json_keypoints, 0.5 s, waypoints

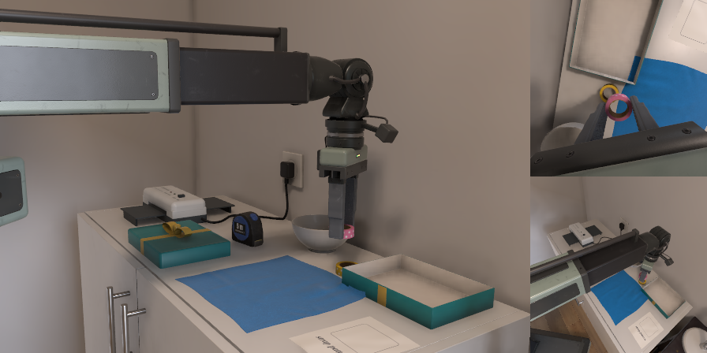R 574 475 89, -1 0 -100, -28 -96 0, 43. Camera 638 -398 330, -22 96 -17, 97 23 0
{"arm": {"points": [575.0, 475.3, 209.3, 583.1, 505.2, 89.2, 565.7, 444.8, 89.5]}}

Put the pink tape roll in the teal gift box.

{"arm": {"points": [722.6, 384.7, 209.5, 732.8, 411.3, 89.4, 713.1, 357.0, 89.6]}}
